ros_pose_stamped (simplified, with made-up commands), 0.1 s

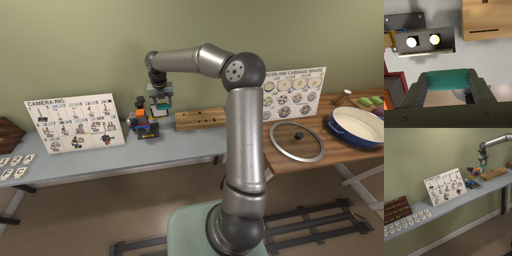R 576 184 242, 0 0 -100, -1 -100 0, 57. Base. Camera 8 137 721, 64 -11 -76, -17 -99 0
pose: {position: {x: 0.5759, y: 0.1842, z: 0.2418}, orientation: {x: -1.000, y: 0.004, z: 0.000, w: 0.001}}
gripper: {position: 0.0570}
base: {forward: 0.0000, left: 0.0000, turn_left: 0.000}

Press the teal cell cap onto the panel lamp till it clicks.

pose: {position: {x: 0.6139, y: 0.2050, z: 0.2548}, orientation: {x: -1.000, y: 0.005, z: -0.002, w: 0.001}}
gripper: {position: 0.0469}
base: {forward: 0.0000, left: 0.0002, turn_left: 0.000}
